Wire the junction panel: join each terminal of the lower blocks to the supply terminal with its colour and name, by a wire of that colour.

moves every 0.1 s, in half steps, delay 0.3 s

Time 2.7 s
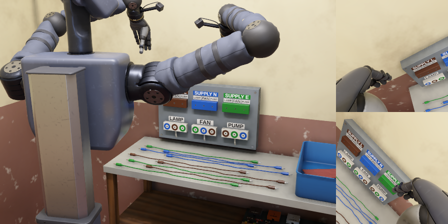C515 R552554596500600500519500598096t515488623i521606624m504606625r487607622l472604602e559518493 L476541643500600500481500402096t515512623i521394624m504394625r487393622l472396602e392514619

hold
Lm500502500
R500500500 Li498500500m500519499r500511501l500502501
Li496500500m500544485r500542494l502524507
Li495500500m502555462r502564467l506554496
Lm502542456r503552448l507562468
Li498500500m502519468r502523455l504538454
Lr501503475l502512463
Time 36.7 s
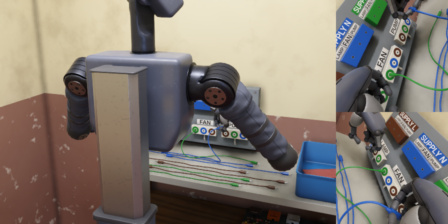C515 R554627630498598521463480591000t518537605i519557607m506545563r490543556l478541551e589614531 L506632654506595529408517465009t517470606i518436608m507457574r490460566l479461559e409614605

R405514544508468503500 L425492510499466510500
R405512544508468503500 L427492509499466510500
R407512546508468503500 L429492509499468510500
R407514546508468501500 L431494509499470510500
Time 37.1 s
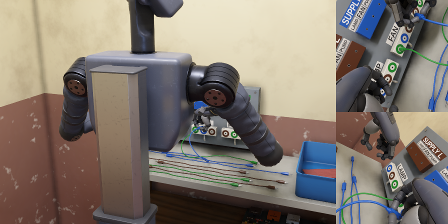C515 R531630641490596526440474575000t517537605i519557607m506545563r490543556l478541551e581616543 L488630656491595529420511441009t517470606i518436608m507457574r490460566l479461559e402614602

R409518548508468501500 L446496507501476508500
R414522553506472501500 L462496505501482504500
R429532561506478501500 L482498502
R442538566504484501500
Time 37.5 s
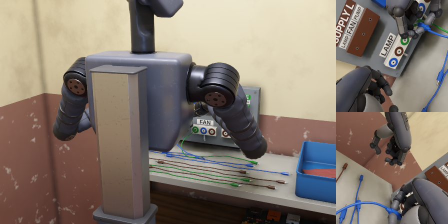C515 R512633650483595528426469560000t517537605i519556607m506545563r490543556l478541551e571615557 L474628657480595525434506425009t517470606i518436608m507457574r490460566l479461559e397613600

R459534556502490502500 L500500500500500502500
R475524540502494502500
R490512519
R499502506502500500500
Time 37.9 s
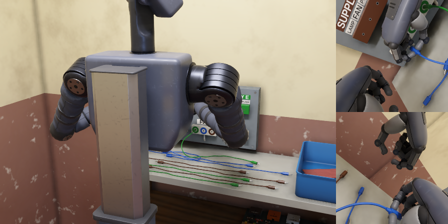C515 R493640664477593528415467541000t517537605i519556607m506545563r490543556l478541551e557610571 L467628658475594523443504418009t517470606i518436608m507457574r490460566l479461559e395612599

Rt504519490
hold
hold
hold
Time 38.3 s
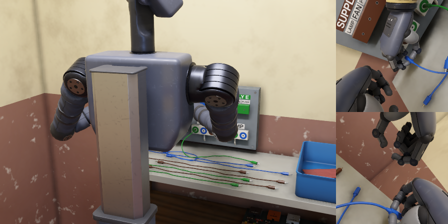C515 R490643670476593528414466539000t517537605i519557607m506545563r490543556l478541551e551607576 L466628658474594523443504418009t517470606i518436608m507457574r490460566l479461559e396612599

hold
hold
hold
hold
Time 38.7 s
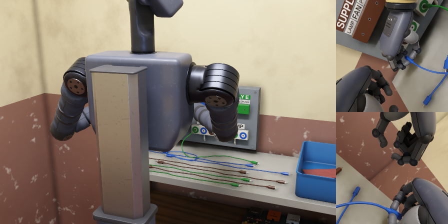C515 R490643670476593528414466539000t517537605i519556607m506545563r490543556l478541551e551607576 L467628658474594523443504418009t517470606i518436608m507457574r490460566l479461559e396612599

hold
hold
R505500511500502502500e507484511
R511500525500504502500e509472521
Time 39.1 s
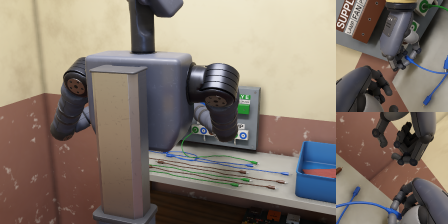C515 R490643670476593528414466539000t517537605i519556607m506545563r490543556l478541551e551607576 L467628658474594523443504418009t517470606i518436608m507457574r490460566l479461559e396612599

R514500530500504502500e505470524
R512500529500504500500e499474522
R509498523e498478516
R506498515502502500500e499484510
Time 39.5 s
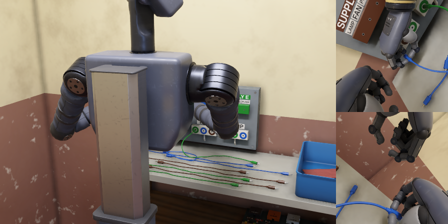C515 R491643673476593529415465540000t517537605i519556607m506545563r490543556l478541551e552604578 L467628658474594523443504418009t517470606i518436608m507457574r490460566l479461559e396612599

R507500509502502500500e505490505
R507500505504502499500e510496501
R509494505506502497500
R511488505508502497500
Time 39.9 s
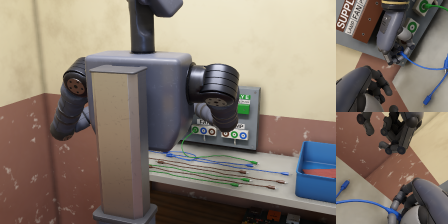C515 R493642677476592530416465541000t518536605i519556607m506545563r489543556l478541551e552599582 L466628658474594523443504418009t517470606i518436608m507457574r490460566l479461559e396612599

R513488508508504497500
R514492512
R513492510504502499500i505479481
hold
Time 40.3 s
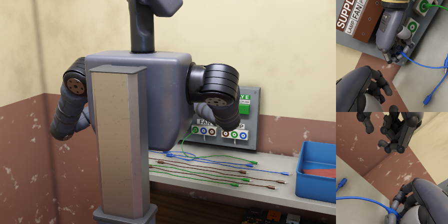C515 R494642678478592533416465541000t518536605i519556607m506545563r489543556l478541551e554599581 L466628658474594523443504418009t517470606i518436608m507457574r490460566l479461559e395612599

hold
R511494509500502500500
hold
hold
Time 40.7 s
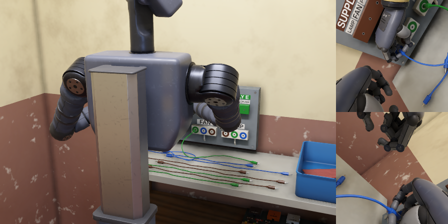C515 R494641679479591536416465540000t518536605i519556608m506545563r490543556l478541551e555599581 L466628658474594523443504418009t517470606i518436608m507457574r490460566l479461559e395612599

hold
hold
R506496503t502514493i503484487
R500500498t501504498i501495497
Rt500499500i500501500
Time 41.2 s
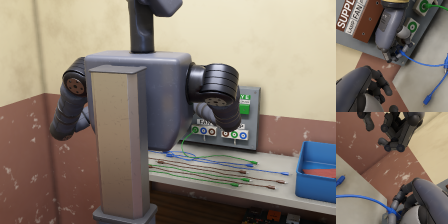C515 R494641679479591536416465541000t518536605i519556608m506545563r490543556l479541551e555599581 L466628658474594523443504418009t517470606i518436608m507457574r490460566l479461559e395612599

R499498496t500498500i499502500 L502500500
R499498492500498500500t500497501i499503500
R496500486502494498500
R492500483502494498500t500498500
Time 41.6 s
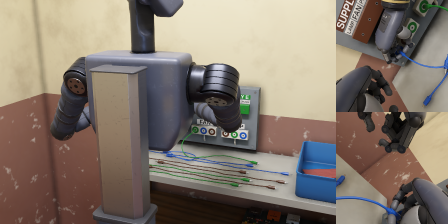C515 R494641679480591537416465541002t518535606i519558608m506545563r490543556l478541551e555600580 L467628658474594523442504418009t517470606i518436608m507457574r490460566l479461559e396612599

R492500485502494498500t500501499
R497500490t500501499i500502500m500499504r500499502l501499502
Rm500499506r500498506l500499503
R502500500t500499500m500500506r500499505l501497504
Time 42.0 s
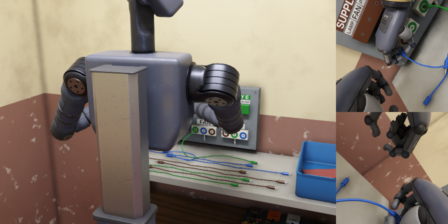C515 R493641676480591537414465538006t518532607i518560608m506545563r490543556l478541551e556600579 L467628658474594523443504418009t517470606i518436608m507457574r490460566l479461559e396612599

Rm500500506r500499503l501499505
Rt500504501i500496500m500500506r500499506l501499506
Ri500495500l500500504
Ri500495500
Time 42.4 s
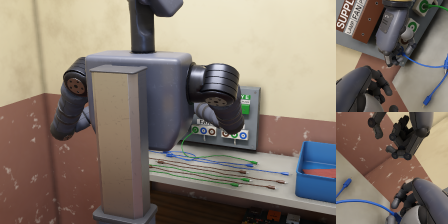C515 R493641675480591537414466537006t518532606i518562608m506544569r490541561l478539555e557601579 L467628658474594523443504418009t517470606i518436608m507457574r490460566l479461559e396612599

Rt500502500i501495500
Ri501495500
Rt500501500i501495500
Rt500502500i500500499
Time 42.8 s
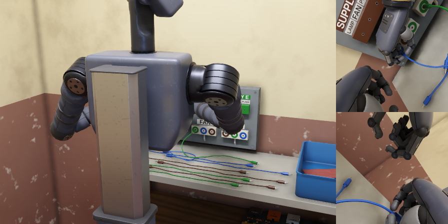C515 R493641675480591537414466537000t518536607i518558608m507543574r490540566l478539560e557601579 L467628658474594523443504418009t517470606i518436608m507457574r490460566l479461559e396612599

Rt501503497i501495497
Rt502513492i503486491m500500497r500501498l501501498
Rt503520486i505479485r500500497
Rt503523484i505478483m500500497l501501497
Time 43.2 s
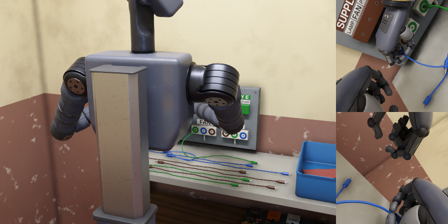C515 R493641675480591537414466537000t518537607i519554608m507544574r490540566l478539560e557601579 L467628658474594523443504418009t517470606i518436608m507457574r490460566l479461559e396612599

Rm500500497r500500497
Rm500500497r500500497l500500498
Ri505479482m500500497r500500497l500500498
Rt503523484i505478482m500500497r500500497l500500498
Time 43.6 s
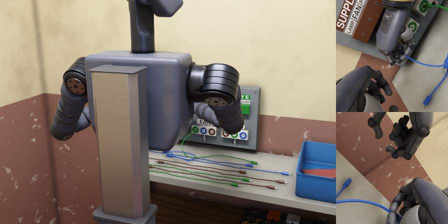C515 R493641675480591537414466537000t518538606i519552608m507544571r490540563l479540557e557601579 L467628658474594523443504418009t517470606i518436608m507457574r490460566l479461559e396612599

R505498505m500500497l500501498
R510498513m500500497r500501497l500501498
R514496518
R519494522m500501498r500501498l500501498
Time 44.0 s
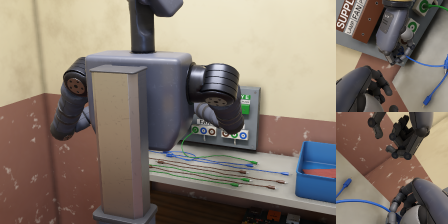C515 R493641675480591537414466537000t518539606i519552608m507544567r490540560l479540555e557601579 L467628658474594523443504418009t517470606i518436608m507457574r490460566l479461559e396612599

R521496525
R524496527
R526496527m500501499r500501499l500500499
L503504506498500500500
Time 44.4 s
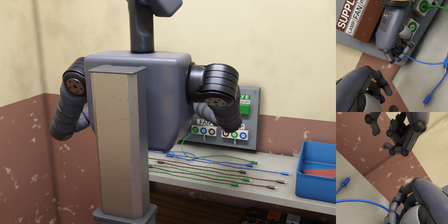C515 R494641676479591536413466536000t518539606i519552608m507544564r490541557l478541552e555600580 L466627658474594523443504418009t517470606i518436608m507457574r490460566l479461559e396612599

R516498518 L505504507
R509500511r500501499
R509500509
hold
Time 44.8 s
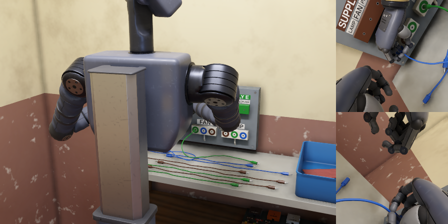C515 R493641677479591536413466536000t518539606i519552608m507546563r490542556l478542551e554599581 L466627657474594523443504418009t517470606i518436608m507457574r490460566l479461559e395612599

hold
R504500503
R500500498t502516489i503485488m500499502r500499502l501500501
R499500496t500503497i500499496m500498507r500498506l501499503
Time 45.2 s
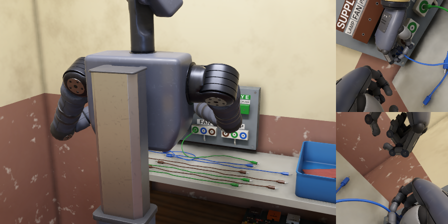C515 R493641677479591537413466536000t518539606i519552608m507546563r490543556l478542551e555600580 L467628658474594523443504418009t517470606i518436608m507457574r490460566l479461559e396612599

R501498496t500493500i499510499m499500508r500497507l501498507
R505480489500502500500t499491501i498512500m500498506r500499507l500498504
R509464475498508500500t500490502i499511500m500498504 L498500498
R518464449494518501500t500496501i499504501m500499504r500501503l500500502
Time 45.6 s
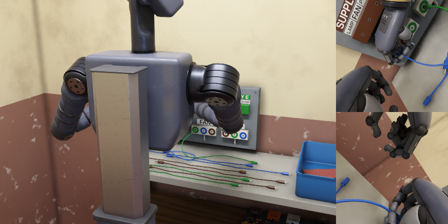C515 R493641676480591537414466537000t518539605i519554607m507544567r490541559l478541553e556600580 L467628658474594522443504418009t517470606i518436608m507457574r490460566l479461559e396612599

R525470426492528501500r500500502 L502498498
R534482419490534501500 L510500497500498498500
R543488428490536501500i500499500l500500502 L515500494
R559494442490536501500 L521504491498496496500
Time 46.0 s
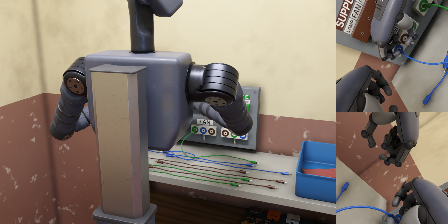C515 R496634669483592536418467546010t518530607i518565608m506543573r490540565l478539557e564601576 L466628658474594522443504418009t517470606i518436608m507457574r490460566l479461559e395612599

R570500451490536501500 L527504489497494494500
R579504456490536501500l501500500 L536506485495494495500
R582504459488536502500 L542506483495494493500
R584504461488536502500 L546508480495492493500
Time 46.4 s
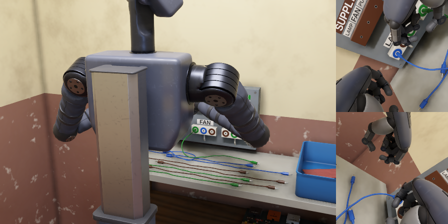C515 R507632654492594534433470568009t518530607i518564608m506543574r490540566l478539559e576607562 L470628657476595521445504417009t517470606i518436608m507457574r490460566l479461559e398613599

R582504459490536501500 L546508480495492493500
R582504459490536499500e532500452 L546510480495492491500
R582504459490536499500 L544514480497492490500
R582504459490536501500 L542520481497492492500
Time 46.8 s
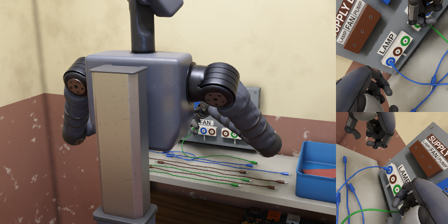C515 R525633644499596527455475586009t518530607i518564608m506543574r490540566l479539559e583611550 L479630652480597516449504414009t517470606i518436608m507457574r490460566l479461559e406617599

R582504459490536501500 L540524483495492493500
R584502461490534499500 L536530483495492493500
R584504461490534499500 L532536486495492493500
R582506461490536499500 L528542486497494492500
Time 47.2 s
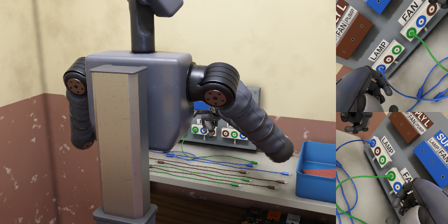C515 R543634635504598520480481596009t518530606i518564608m506543574r490540566l479539559e590611539 L489634648485598512455504411009t517470606i518436608m507457574r490460566l479461559e415621597

R582512459490536499500 L525544489497496494500
R583526459490534501500 L519544492498496496500
R582544461490532501500 L513542494498496496500
R577560468490530499500 L509538495498496496500e496506488
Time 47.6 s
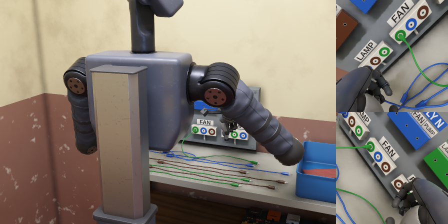C515 R559635627508599512503487599009t518530606i518564608m506543574r490540566l479539559e595610529 L496641645490599508459503409009t517470606i518436608m507457574r490460566l479461559e420624593

R563568474492524499500 L506532497
R544560480496516501500e503500473 L504524499500498498500
R529544488498510500500 L502516500
R513524494
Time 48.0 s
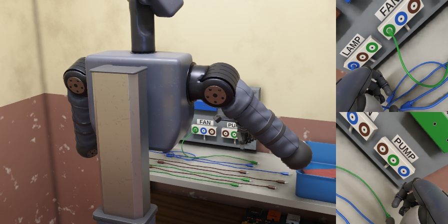C515 R579646618509600502529495596009t518530606i518564608m506543574r490540566l479539559e597608519 L499651643492600506463502407009t517470606i518436608m507457574r490460566l479461559e421626590

hold
L500500500
hold
R500502500
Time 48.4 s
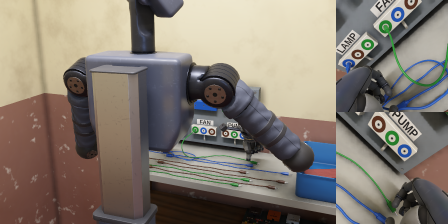C515 R584654615509600500535497594009t518530606i518564608m506543574r490540566l479539559e597609515 L500654643493600506463502407009t517470606i518436608m507457574r490460566l479461559e421627589

R498514500
R496528501500502498500
R496536499500504498500
R496538501
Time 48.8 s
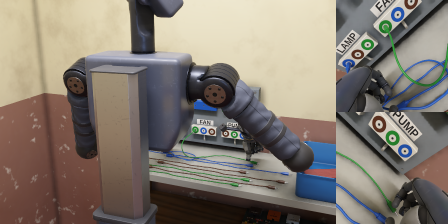C515 R584654615509600500535497594009t518530606i518564608m506543574r490540566l479539559e597609515 L500654643493600506463503407009t517470606i518436608m507457574r490460566l479461559e421627589

R498532500
R500522500
R500512500
hold
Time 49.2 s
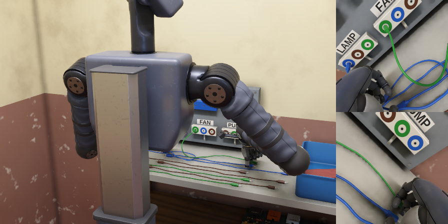C515 R583662615510600500536497593009t518530606i518564608m506543574r490540566l479539559e594612515 L500654643493600506463503407009t517470606i518436608m507457574r490460566l479461559e421627589

hold
hold
Rt500505500i501495500
hold
hold
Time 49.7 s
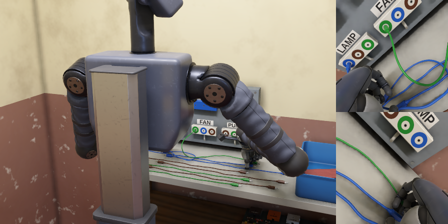C515 R583664615510600500536497593009t518530606i518564608m506543574r490540566l479539559e594612515 L500653643493600506463503407009t517470606i518436608m507457574r490460566l479461559e421627589

Ri500495500
hold
Rt501500500i499500500
Rt501508496i501492496m500500498r500500499l500500499
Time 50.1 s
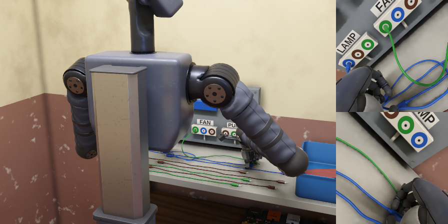C515 R583664615510600500536497593003t517533606i519559607m506543574r490540566l479539559e594612515 L499653643493600506463503407009t517470606i518436608m507457574r490460566l479461559e421627589

Rt502517490i503484490m500500497r500500497l500500497
Rt503523486i505479486m500500497
Rm500500497r500500497
Ri504480486m500500497r500500497l501500498
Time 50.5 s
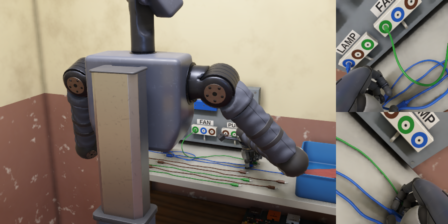C515 R583664615510600500536497593000t517535605i519557607m506543573r490540566l479539559e594612515 L500654643493600506463503407009t517470606i518436608m507457574r490460566l479461559e421627589

Ri505479486m500500497l501501498
Rt504521487m500500497r500500497l500501498
Ri505479485m500500497r500500497l500500498
R502496498
